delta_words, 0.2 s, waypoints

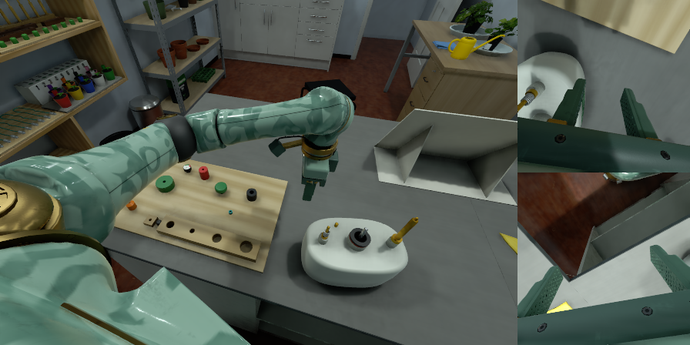R 369 409 -57, 0 100 0, -82 0 57, 110. L 120 423 340, 1 100 0, 17 0 99, 45. Base. Head 35 47. Camera 598, 0 74 68, 100 0 0

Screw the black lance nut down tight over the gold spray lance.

R right 0 tipaway 0 L left 43 down 24 away 26 ccw 4 tipleft 1 B500500500
